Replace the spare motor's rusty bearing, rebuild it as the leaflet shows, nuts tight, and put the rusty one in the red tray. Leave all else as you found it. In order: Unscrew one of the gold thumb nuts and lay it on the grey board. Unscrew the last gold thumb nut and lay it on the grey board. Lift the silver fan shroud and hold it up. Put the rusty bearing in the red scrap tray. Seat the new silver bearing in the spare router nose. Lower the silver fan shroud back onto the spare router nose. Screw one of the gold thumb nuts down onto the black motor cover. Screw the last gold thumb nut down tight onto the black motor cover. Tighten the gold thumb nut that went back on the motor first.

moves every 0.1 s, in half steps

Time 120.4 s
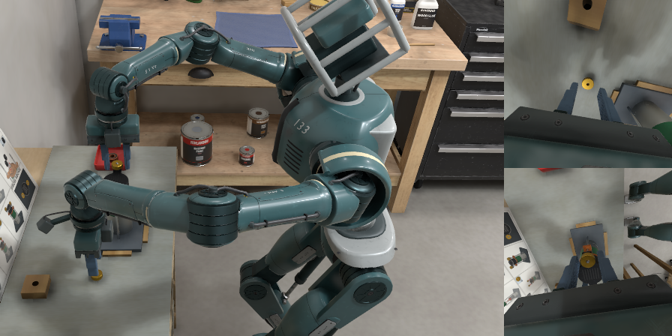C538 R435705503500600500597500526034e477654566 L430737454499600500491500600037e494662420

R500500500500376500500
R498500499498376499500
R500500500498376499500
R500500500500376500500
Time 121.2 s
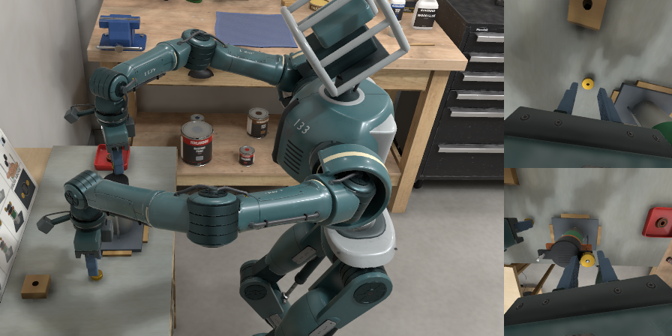C538 R435705503500600500465500594034e475658566 L430737454499600500491500600037e494662420

R500500500498376499500
R500500500499376502500
R500500500499378502500
R500500500500376500500
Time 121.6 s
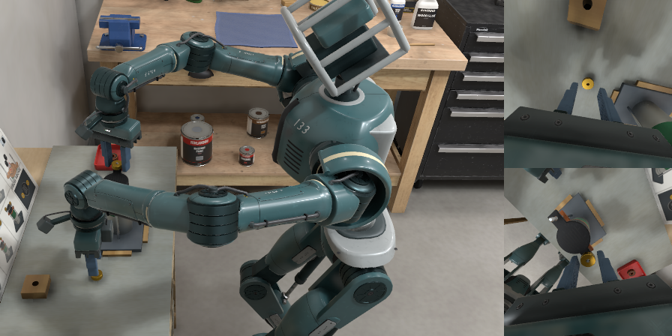C538 R435705503500600500406500533034e475660567 L430737454499600500491500600037e494662420

R500500500500376500500
R498500499498376499500
R500500500498376499500
R500500500500376500500
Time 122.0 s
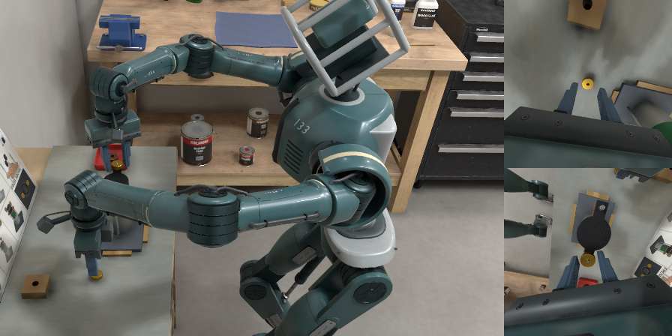C538 R435705503500600500421500438034e474662566 L430737454499600500491500600037e494662420

R500500500500376500500
R500500500500376500500e500496497
R500500500500376500500
R500500500500376500500
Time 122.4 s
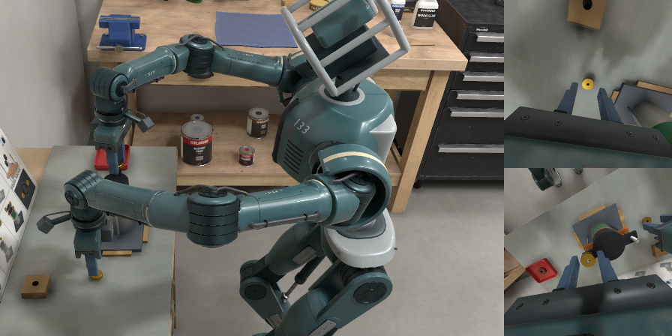C538 R435705503500600500498500400034e474662566 L430737454499600500491500600037e494662420

R500500500500376500500
R500500500500394500487
R500500500500476500500
R500500500500564500500
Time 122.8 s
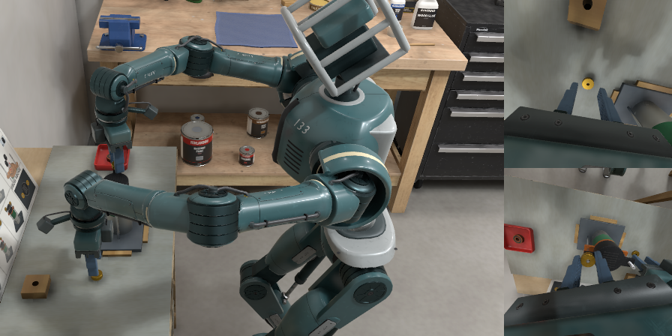C538 R435705503500600500547500412025e474663566 L430737454499600500491500600037e494662420

R500500500500614500500
R500500500500624500500
R500500500500624500495
R499500502500624500500
